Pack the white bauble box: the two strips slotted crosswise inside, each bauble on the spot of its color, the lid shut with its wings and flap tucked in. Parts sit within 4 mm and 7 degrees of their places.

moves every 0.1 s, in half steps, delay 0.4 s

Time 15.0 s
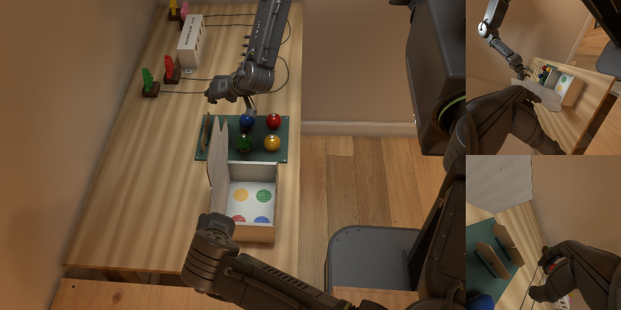C551 R470715469500586551401494511028t513519605i520559606m505559605r491534556l482533550e524626491 L473680342468594510472500404061t513511603i513411604m505463563r491466556l482467550e545631284

Re504532503
hold
R502502502
hold
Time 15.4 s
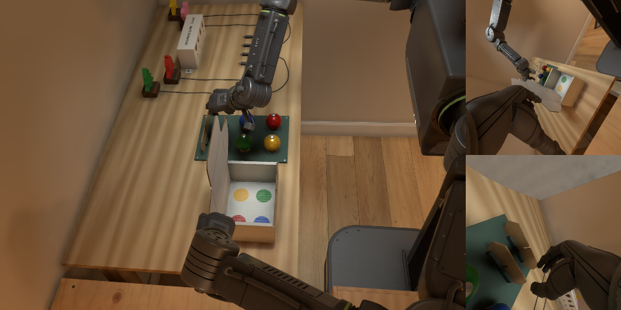C551 R469724469500586551401494511021t513523604i520556605m505556605r492533555l482533550e524635490 L473680342468594510472500404061t513511603i513411604m505463563r491466556l482467550e545632284

hold
R502508502t500503500i500496500m500497500
R502518502t500505500i500494500m500495500
R504528503i500494500m500495500
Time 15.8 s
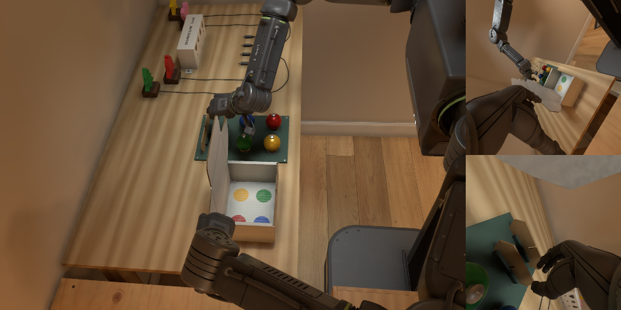C551 R469726469500586551401494511022t513522605i520556606m505557605r492533555l482533550e524638491 L473680342468594510472500404061t513511603i513411604m505463563r491466556l482467550e545632284

R502530502498500500500t500505500i500494500m500495500
R502530500t500505500i500494500m500495500e506536499
R502528500t500505500i500494500m500495500e508536501
R504520503t500505500i500493500m500494500
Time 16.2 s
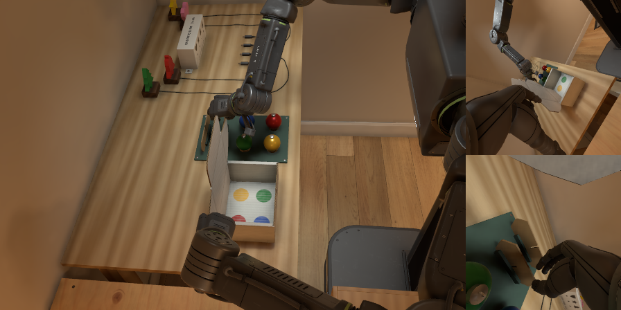C551 R469729469500586551401494511013t513526605i520551606m505553605r492533555l482533550e524639490 L473680342468594510472500404061t513511603i513411604m505463563r491466556l482467550e545632284

Rt500505500m500494500
Rt500503500i500497499m500497500
Rt501505498i499496499m500499499l500500499
Rt501511496i498495498m500498498r500500498l500500498
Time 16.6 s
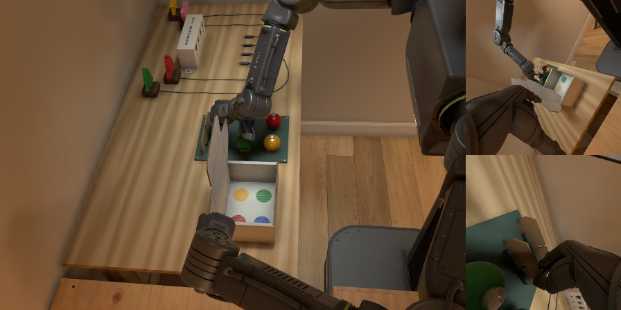C551 R469733469501587550401494511002t513531605i520545606m505547606r492533555l482533550e525644490 L473680342468594510472500404061t513511603i513411604m505463563r491466556l482467550e545632284

R502498502t502512495m500497497
R502482502t501513496i498492497m500495498r500500497l501500498
R502462500l501500498
R502442500t501511496m499495498r500500498
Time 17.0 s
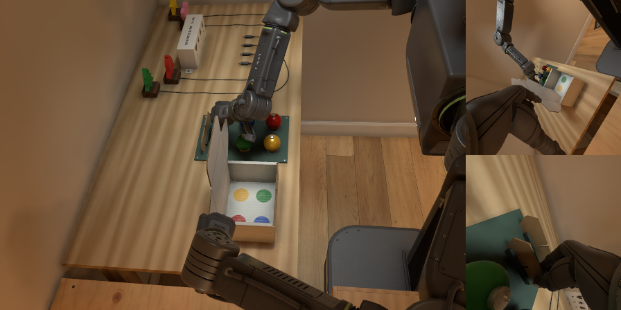C551 R469734469500587550401494511000t513532605i520543606m505545605r492533555l482533549e525645490 L473680342468594510472500404061t513511603i513411604m505463563r491466556l482467550e545632284

R502432502500496500500r500500498l500500498
R496436499500484502500
R490448499500468500500t502512496r500500498l500500498
R484468498500452500500e524484544
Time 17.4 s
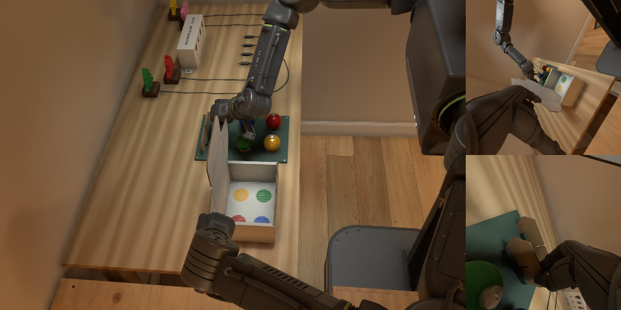C551 R469730469500587550401494511000t512533605i521543606m506545605r492533552l483533547e525642492 L473680342468594510472500404061t513511603i513411604m505463563r491466556l482467550e545632284

R480484499500440500500i498494498r500501498l500501498e532498549 Le496498499
R478494499500432502500e532502547
R476498499500430502500e527494538
R476500499500428502500e526492534
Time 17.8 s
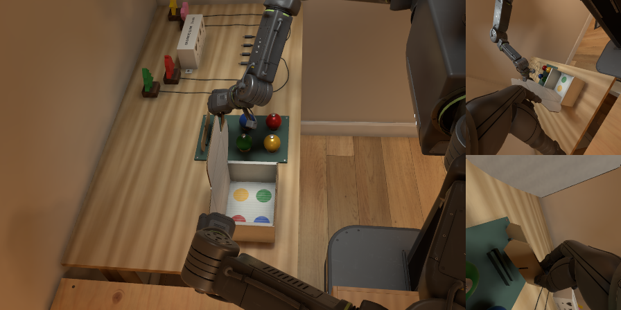C551 R467720468492587549400494493000t512532605i521542606m505544605r492533550l482533545e528636497 L473680342468594510472500404061t513511603i513411604m505463563r491466556l482467550e545632284

R476502497500428502500t503512496r500501499l500501499e521492527
R474500498498428502500e515492520
R474500498498428502500
R474500500498428500500
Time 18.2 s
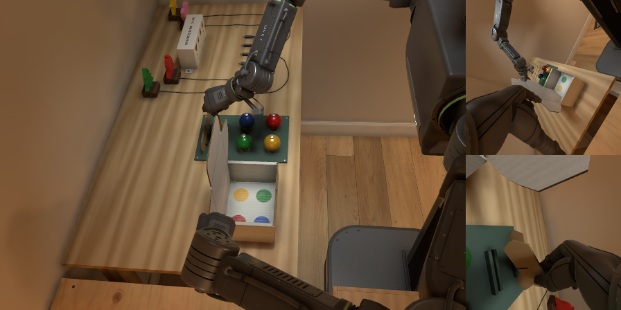C551 R462720468473586543410494456000t512532605i520542606m505544605r492534548l482534544e532636504 L473680342468594510472500404061t513511603i513411604m505463563r491466556l482467550e545631284

R474500500500428500500r499501499
R474500500500428502500
R474502500500428502500
R476502501500432502500
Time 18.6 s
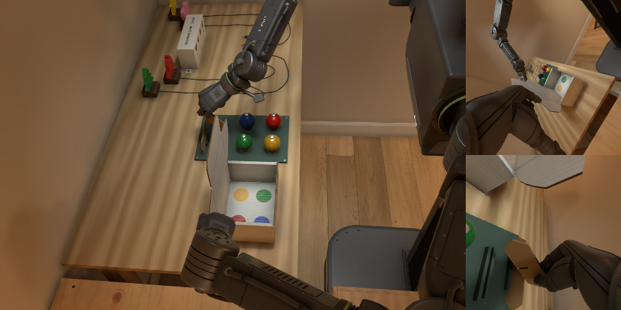C551 R457720467460586530431493428000t513532605i520542606m505544605r492535548l482535543e535634507 L473680342468594510472500404061t513511603i513411604m505463563r491466556l482467550e545632284

R478500501500436500500
R484500500500448500500
R488498498498462500500
R494498499498476500500
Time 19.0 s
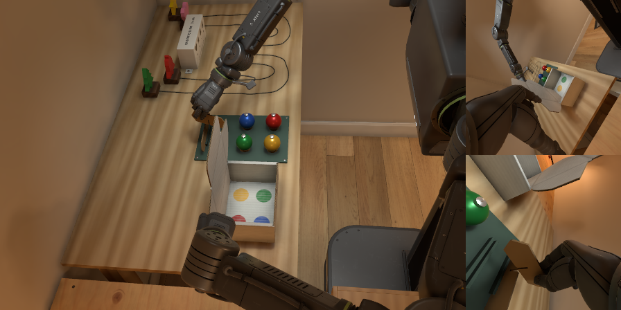C551 R452721466450586513464493407000t513532605i520542606m505544605r491536547l482535543e534637506 L473680342468594510472500404061t513511603i513411604m505463563r491466556l482467550e545632284

hold
R500498500500496500500
R502498500
hold
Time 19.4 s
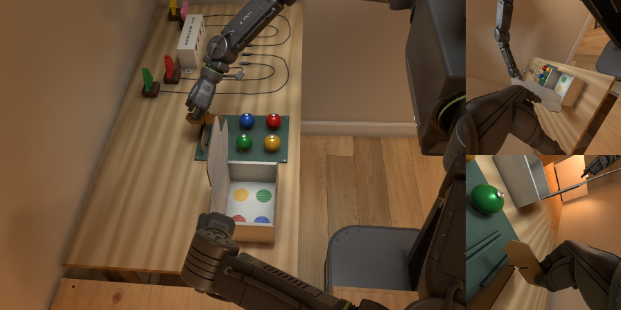C551 R450721466449586500488493401000t513532605i520542606m505544605r491536547l482535543e532641503 L473680342468594510472500404061t513511603i513411604m505463563r491466556l482467550e545632284

hold
R502500500500506500500
R504502501498510500500
R504506499498514500500
R504510499498512502500
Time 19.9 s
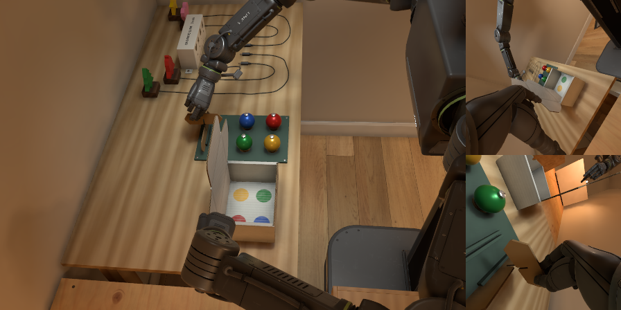C551 R449721466449586499489493401000t513532605i520542606m505544605r491536547l482535543e532642502 L473680342468594510472500404061t513511603i513411604m505463563r491466556l482467550e545632284

R504514499498508502500
R502516500
R502520500
R502520500
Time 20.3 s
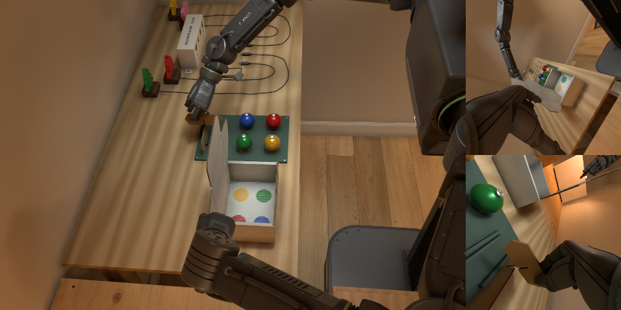C551 R450722465449586501483492402000t513532605i520542606m505544605r491536547l482535543e532642503 L473680342468594510472500404061t513511603i513411604m505463563r491466556l482467550e545632284

hold
hold
hold
R502500500
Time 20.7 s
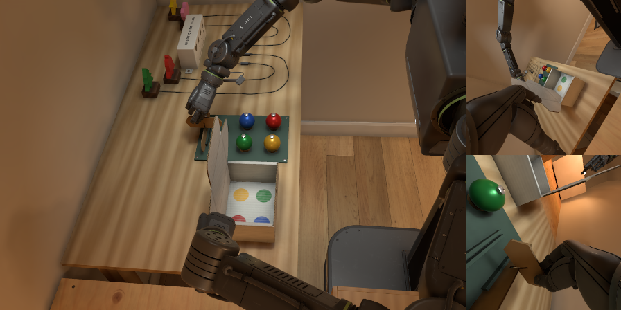C551 R449725465449586502482491402000t513532605i520542606m505544605r491536547l482535543e532645502 L473680342468594510472500404061t513511603i513411604m505463563r491466556l482467550e545632284

hold
hold
R502502500
R502508500
R502512500
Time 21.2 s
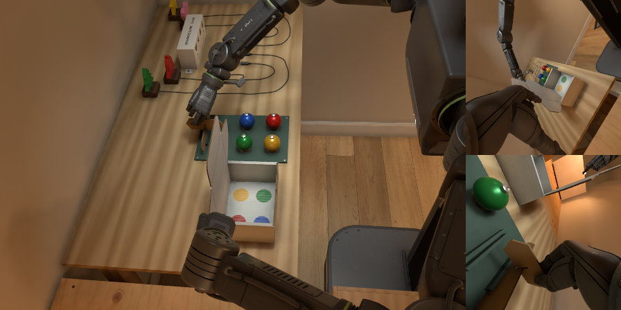C551 R450726465449586502482491402000t513532605i520542606m505544605r491536547l482535543e532646502 L473680342468594510472500404061t513511603i513411604m505463563r491466556l482467550e545632284

R504516501t503513495i498493497r500501500
R504516501
R504518501
hold
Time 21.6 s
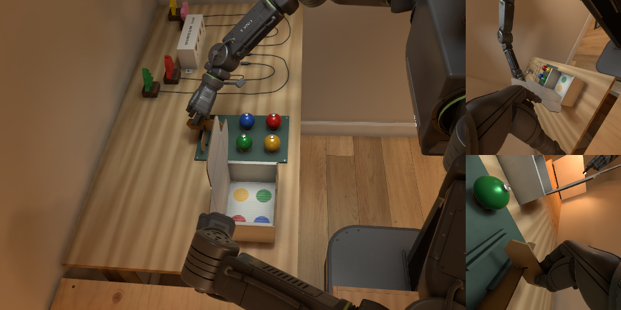C551 R449727465449586502482491402000t513532605i520542606m505544605r491536547l482535543e532647501 L473680342468594510472500404061t513511603i513411604m505463563r491466556l482467550e545632284

hold
hold
hold
Rt502510497i498494498m500497498
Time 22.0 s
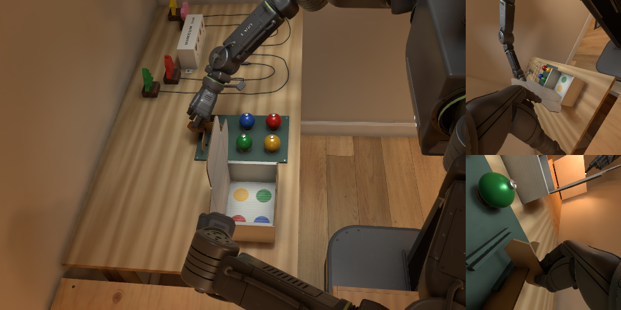C551 R450730465449586502482491402000t513533604i521543606m505545605r491536547l482535543e532649500 L473680342468594510472500404061t513511603i513411604m505463563r491466556l482467550e545632284

Rt501503499i499498499m500499499
Rt500499500i500501500m500501500
Rt500499500i500502500m500501500
Rt500498500i500502500m500502500
Rt500498500i500502500m500502500
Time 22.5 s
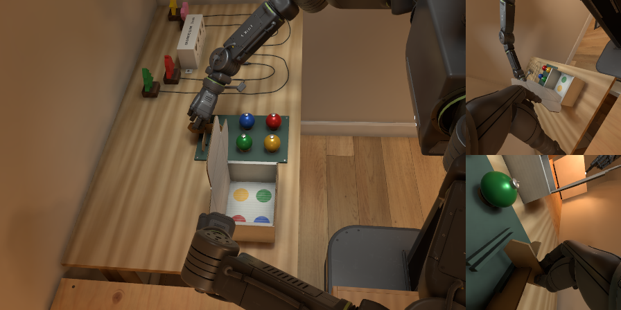C551 R450730465449586502482491402000t513532605i521543606m505545605r491536547l482535543e532649500 L473680342468594510472500404061t513511603i513411604m505463563r491466556l482467550e545632284

Rt500495500i500507500m500505500r500499501l500499501
Rt500491500i500513501m500510500r500500503
Rt500493500i500511500r500499504l500498504
Ri499506500r500497504l500499503
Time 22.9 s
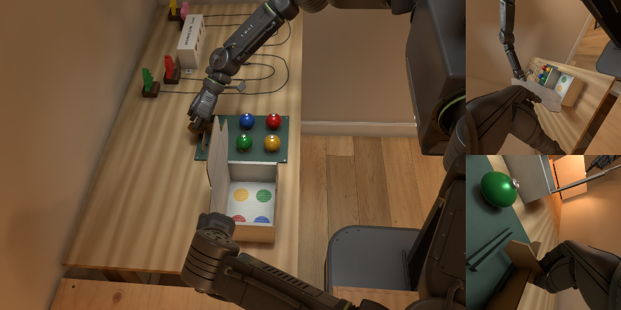C551 R450730465449586502482491402004t512530605i521545606m505547605r491536547l482535543e532649500 L473680342468594510472500404061t513511603i513411604m505463563r491466556l482467550e545632284

Rm500502500r500498505l501499505
hold
R502496500r500501503l501500503
R502482500r500500502
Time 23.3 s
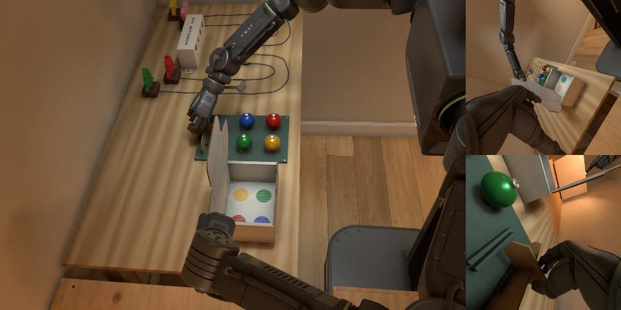C551 R450730465449586502482491402021t512522605i521556606m505556605r491535551l481533546e532649500 L473680342468594510472500404061t513511603i513411604m505463563r491466556l482467550e545632284

R502466500l500500501
R504456503498508498500
R506456503495516495500
R505466505489532490500
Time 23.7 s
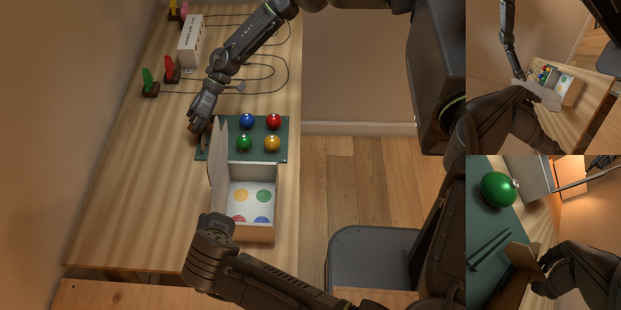C551 R450729465449586502482491402022t512522605i520557606m505557605r491534555l482533550e532649501 L473680342468594510472500404061t513511603i513411604m505463563r491466556l482467550e545632284

R507480507485544488500
R507490507482554485500
R509498507482558485500
R509498507480562485500
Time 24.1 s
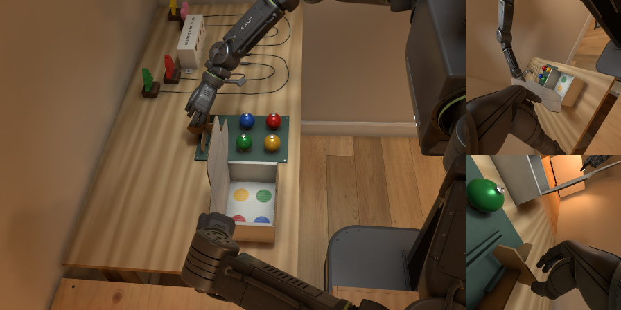C551 R450723466451587503475489404022t512522605i520557606m505557605r491534556l482533550e533643504 L473680342468594510472500404061t513511603i513411604m505463563r491466556l482467550e545632284

R509500507480562485500
R511500510480562485500
R509500509480562485500
R509500509480562483500
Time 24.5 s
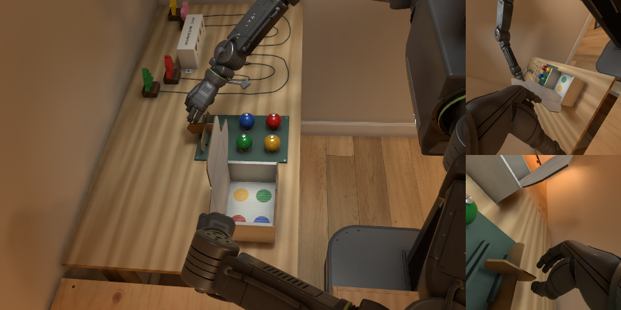C551 R451722467460591508446483418022t512522605i520557606m505557605r491534556l482533550e534640506 L473680342468594510472500404061t513511603i513411604m505463563r491466556l482467550e545632284

R509500509480564483500
R509500509480564483500
R511500510482564483500
R511500510482562485500
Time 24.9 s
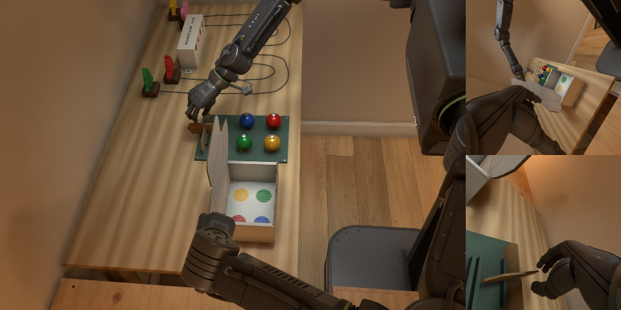C551 R452723468471595509420481443022t512522605i520557606m505557605r491534556l482533550e535639506 L473680342468594510472500404061t513511603i513411604m505463563r491466556l482467550e545632284

R511500510482560485500e493498491
R509500509482556485500e488498486
R507502509484548488500
R505514507489536490500
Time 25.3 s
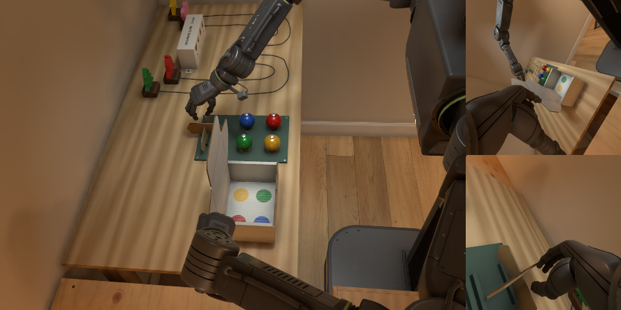C551 R454723470483598507404485477022t512522605i520557606m505557605r491534556l482533550e534639506 L473680342468594510472500404061t513511603i513411604m505463563r491466556l482467550e545632284

R505524505493522495500
R504522503
hold
hold
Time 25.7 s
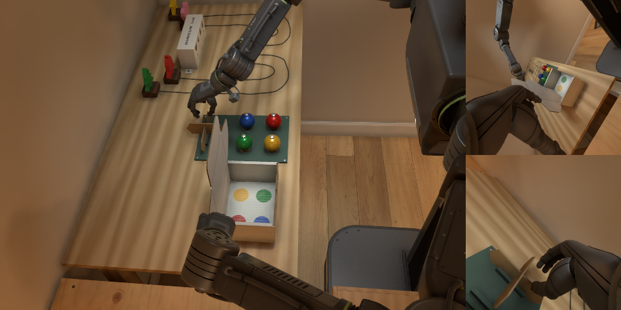C551 R455724471491600501401491506022t512522605i520557606m505557605r491534556l482533550e533639505 L473680342468594510472500404061t513511603i513411604m505463563r491466556l482467550e545632284

hold
hold
R502512500t500506500i500493500m500495500
R502526500502500500500
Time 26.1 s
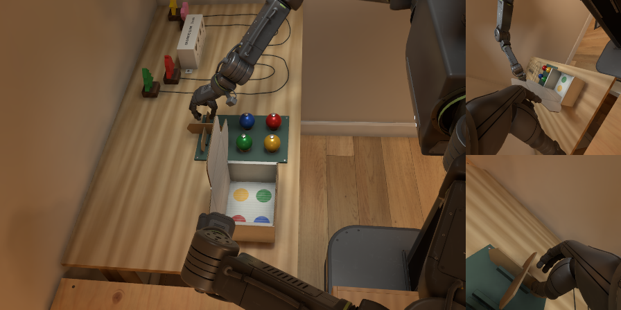C551 R455727471492600500401492511022t512522605i520557606m505557605r491534556l482533550e533641504 L473680342468594510472500404061t513511603i513411604m505463563r491466556l482467550e545632284

R502538500t500506500i500492499m500495500
R502540500t500506500i500492499m500495500
R502528502t500505500i500493500m500495500
R504516501t500505500m500495500
Rt500506500i499496500m500495500
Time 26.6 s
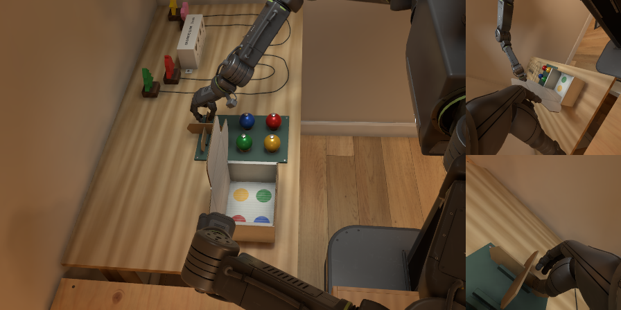C551 R455730471493600501401493511011t513527605i520550606m505552605r491534556l482533550e533644503 L473680342468594510472500404061t513511603i513411604m505463563r491466556l482467550e545632284

Rt500501500m500495500
Rt500504498i499495498m500499499
Rt501509497i499494498m500498498r500500499l500500499
Rt502514495i499494498m500497498r500500497l501500498
